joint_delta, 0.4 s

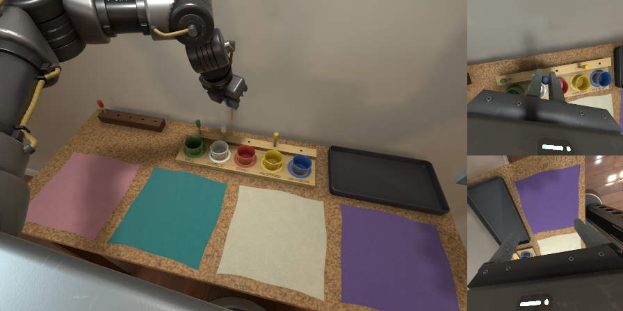R joints 134 49 -121 132 -75 23 -103, 400 -330 1093, 0 -1 -100, -100 -1 0, 110. L joints 102 28 -99 97 -69 -9 139, 632 168 1032, 40 -13 -91, -32 -95 0, 14. Torso joints 756. Base. Head 16 51. Camera 124 21 1446, 61 17 -78, 27 -96 0

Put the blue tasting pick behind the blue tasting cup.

L497386503437507504513496 B500500500
